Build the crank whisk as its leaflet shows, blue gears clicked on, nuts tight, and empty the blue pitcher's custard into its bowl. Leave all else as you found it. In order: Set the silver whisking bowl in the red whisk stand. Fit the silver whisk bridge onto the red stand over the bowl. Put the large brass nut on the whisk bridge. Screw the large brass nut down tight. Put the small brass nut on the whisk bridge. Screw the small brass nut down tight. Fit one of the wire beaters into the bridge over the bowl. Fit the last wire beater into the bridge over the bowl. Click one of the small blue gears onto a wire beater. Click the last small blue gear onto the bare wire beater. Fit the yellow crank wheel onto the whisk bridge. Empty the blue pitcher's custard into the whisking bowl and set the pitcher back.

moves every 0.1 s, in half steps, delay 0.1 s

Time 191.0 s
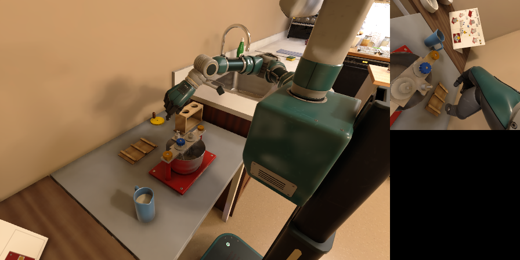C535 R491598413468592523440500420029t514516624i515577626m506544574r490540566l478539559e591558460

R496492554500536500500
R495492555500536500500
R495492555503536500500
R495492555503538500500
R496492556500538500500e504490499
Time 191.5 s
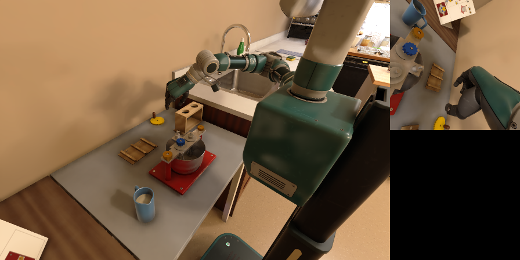C535 R491597429478592533417501445029t514516624i515577626m506544574r490540566l478539559e594556460

R496494556500536500500e506492500
R497494555503536500500e500496500
R496492554503536500500e494496500
R495492555500536500500e492496499
R495494555500536500500e489496499
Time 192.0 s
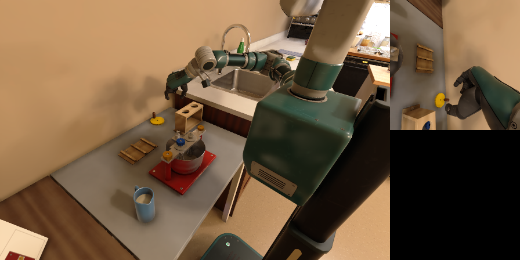C535 R490595445492592539403501477029t514516624i515577626m506544574r490540566l478539559e594555460

R496494556503536500500
R496492556503536500500
R495492555500536500500
R495494555500536500500
R495498555503536500500
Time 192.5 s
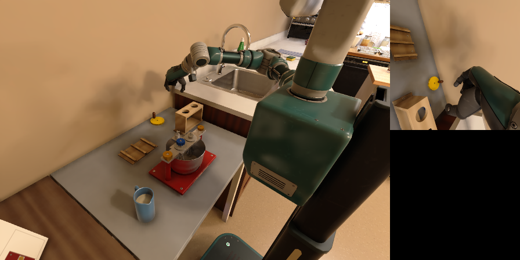C535 R490594462506592540401501511029t514516624i515577626m506544574r490540566l478539559e591554460

R495510549503536500500
R496522541500538500500
R496536532500538500500
R497548524503536500500e470516496
R497554521503536500500e466514495
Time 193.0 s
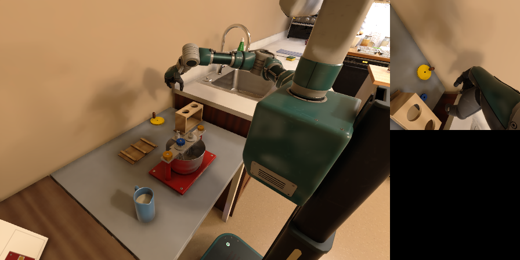C535 R489598475519591536411501545029t514516624i515577626m506544574r490540566l478539559e583555459

R496554520500536500500
R496554520500536500500
R499556520502536499500
R499556520502536499500
R497554521501536502500
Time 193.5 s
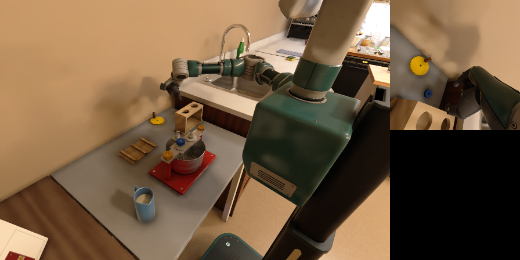C535 R489614481531591528431501573029t514516624i515577626m506544574r490540566l478539559e574561457

R497554521501536502500
R497556521502536499500
R497554521502536499500
R499554520500536500500e449524475
R499552520500534500500
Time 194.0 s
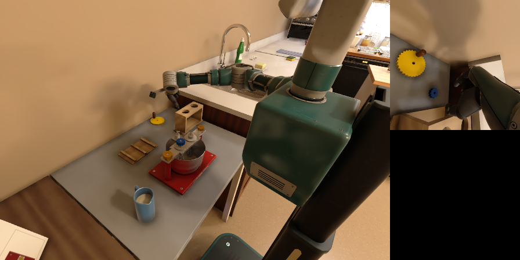C535 R488629487539591516460501592029t514516624i515577626m506544574r490540566l478539559e562570452

R497548518501530502500
R499544511501522502500
R501536504502512499500
R502520499502504499500
hold
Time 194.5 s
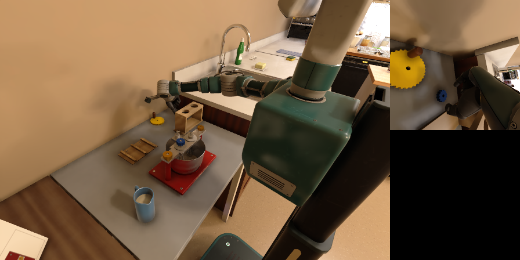C535 R488642491542591507483500599029t514516624i515577626m506544574r490540566l478539559e552576446

hold
hold
hold
R503514500
R507528502
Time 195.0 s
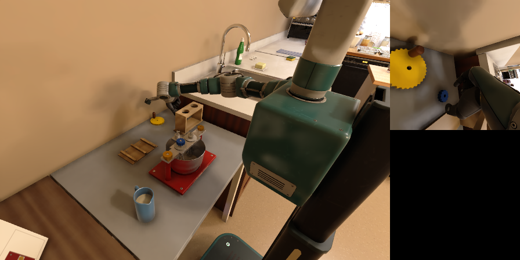C535 R488643492542591507483500599029t514516624i515577626m506544574r490540566l478539559e552576445

R513536502
R514534501
R514530501
R510522499
R506510498
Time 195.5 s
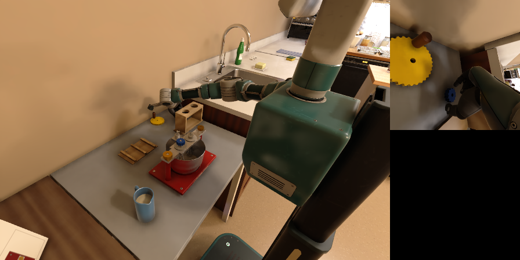C535 R491652493542591507483500599029t514516624i515577626m506544574r490540566l478539559e553581445

hold
hold
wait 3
R503496497
hold
hold
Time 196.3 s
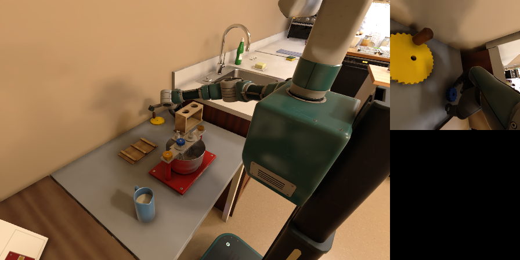C535 R492653493542591507483500599029t514516624i515577626m506544574r490540566l478539559e553582445

hold
Rt501505500i500495500
hold
Rt500505500i500494500
Rt500504500i500494500
Rt500504500i500494500
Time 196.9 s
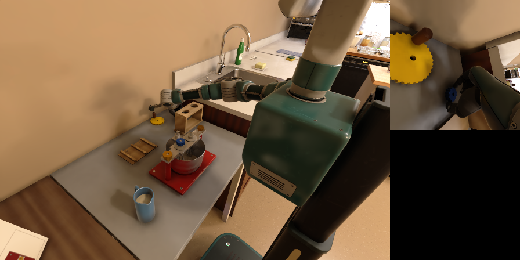C535 R492653493542591507483500599021t515521624i515572626m506544574r490540566l478539559e553582445

Rt500504500i500494500
Rt500504500i500494500
Rt500502500i500498500
Rt501510498i502489497m500500499r500500499
Rt502521494i504479493m500500497r500500497l501500497
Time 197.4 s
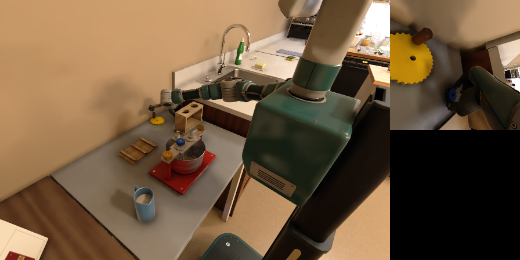C535 R492653493542591507483500599016t515525625i515566626m506544574r490540566l478539559e553582445

Rt503529490i505472489
Rm500500497r500500497
R500490497500496500500t502528490i505472489m500500497r500500497l501501498
R500476497500488500500i505472488m500500497l501501498
R502458496501478502500m500500497r500500497l500500498
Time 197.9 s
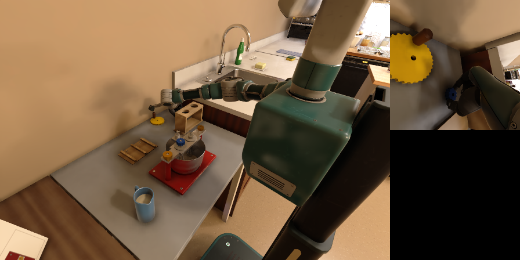C535 R492652493542591508481500598012t516527624i517565626m506544569r490540561l479540555e554581445

R502442496501470502500m500500497l500500498e543464531
R502432496500466500500t504527490m500500497r500501497l500500498e543456531
R502428496500464500500
R503430495500462500500t507527490m500500497r500501498l500501498
R503430495500462500500
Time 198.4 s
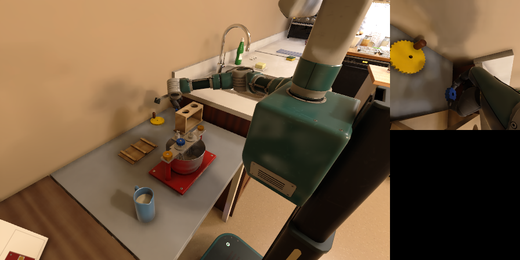C535 R492635493537591520453500588012t513528624i520565626m506544565r490541558l479540553e566572453

R503430495500464500500
R502430496500464500500m500501499r499501499l500501499
R502432493500464500500e545466512
R504436489500464500500e543468510
R505442485501464502500t506527490r500501500e542474509
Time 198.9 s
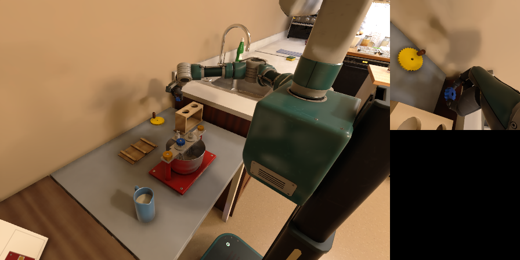C535 R492617492528591532425500566012t516527624i520565626m506545563r490542556l478542551e579563458

R507454478500464500500
R508462469500462500500
R510470462500462500500
R513478454500464500500
R514488446500464500500
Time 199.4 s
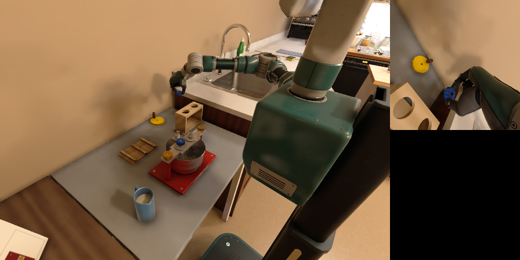C535 R494606485515591540407500536013t519527624i520565626m506545563r490543556l478542551e591558460

R516494442500464500500
R516498439500464500500
R516500439500464500500e536496498
R516500439500462500500e533492498
R516500439500462500500
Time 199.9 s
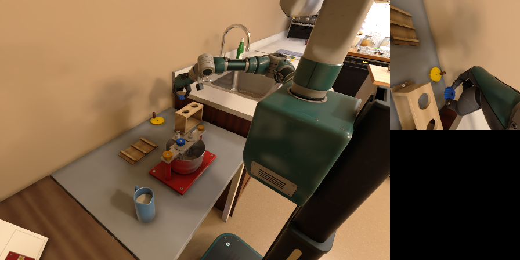C535 R497606470500590543400499502013t519527624i520565626m506545563r490543556l478542551e602557459

R516500439500464500500
R516500439500464500500
R516500439500464500500
R516500439499464498500
R516498439499462498500
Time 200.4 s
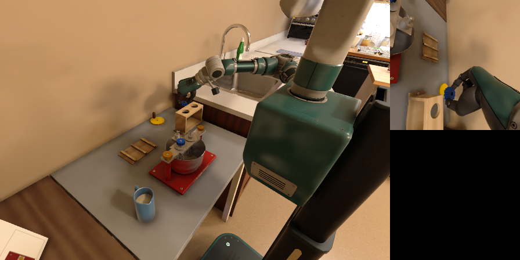C535 R501606453486590540405499468013t519527624i520565626m506545563r490543556l478542551e609557458

R514498440500462500500
R514500440500464500500
R516500439502464499500
R516500439502464499500
R514500440500462500500
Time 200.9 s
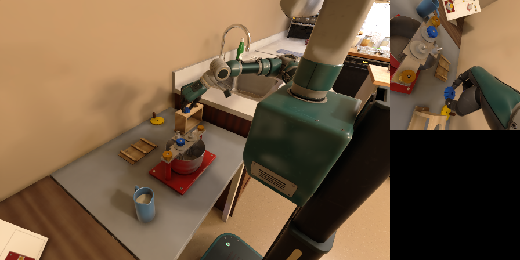C535 R504605437473590534422500437013t519527624i520565626m506545563r490543556l478542551e613557458

R514500440499462498500
R516500439499464498500e496496501
R514500440500464500500
R514500440500462500500
R514500440500462500500
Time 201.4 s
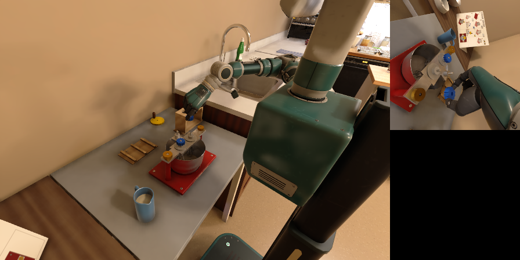C535 R508605421463590522449500414013t519527624i520565626m506545563r490543556l478542551e612557458

R513500441500464500500
R513502444500466500500
R510506454500472500500
R508516469500482497500
R503518485500492497500
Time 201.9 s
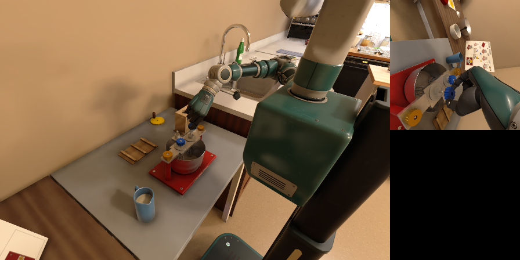C535 R511606407458590510477500403013t519527624i520565626m506545563r490543556l478542551e608559459

R500510494500498500500
R500502497
hold
hold
R497502497
R496506498
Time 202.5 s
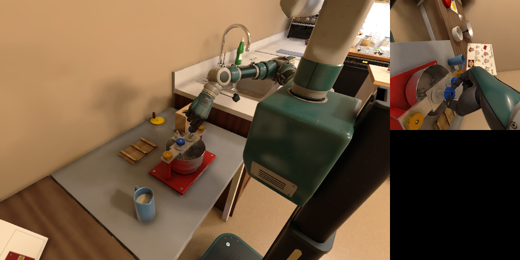C535 R511609406458590509479500402013t519527624i520565626m506545563r490543556l478542551e606560459

R496508498
R495508497
R497508497
R500510497
R500510497
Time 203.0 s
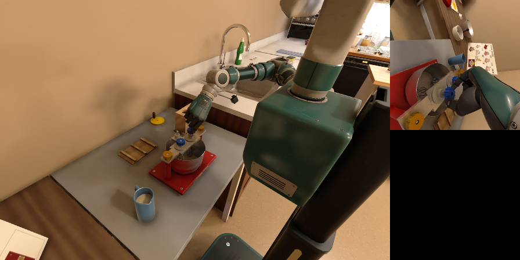C535 R510611406458591509479500402013t519527624i520565626m506545563r490543556l478542551e605561459

R500510497
R500510497
R500510497
R500510497e503498500
R500510497
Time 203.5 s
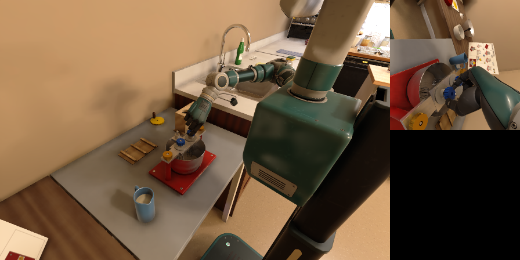C535 R510614406458591509479500402013t519527624i519565626m506545563r490543556l478542551e605562459

R500510497
R500512497
R500516497
R500518497
R499522498
